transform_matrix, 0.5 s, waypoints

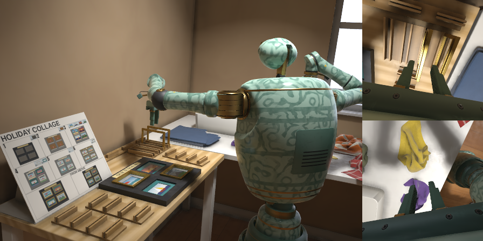R 322 -371 305, -1 0 -100, -96 29 1, 26. L 625 352 149, -1 1 -100, 69 -73 -2, 35. Base. Camera -1041 946 605, 89 -40 -24, -40 -92 6
right matrix: -0.290 -0.957 -0.009 0.322 -0.957 0.290 0.005 -0.371 -0.002 0.010 -1.000 0.305; gripper: 0.026
left matrix: 0.727 0.686 -0.012 0.625 0.686 -0.727 0.012 0.352 0.000 -0.017 -1.000 0.149; gripper: 0.035
base: 0.000 0.000 0.000

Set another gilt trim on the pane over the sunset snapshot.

right matrix: -0.291 -0.957 -0.009 0.321 -0.957 0.291 0.006 -0.370 -0.003 0.010 -1.000 0.306
left matrix: 0.726 0.688 0.003 0.627 0.688 -0.726 0.004 0.355 0.005 -0.001 -1.000 0.101
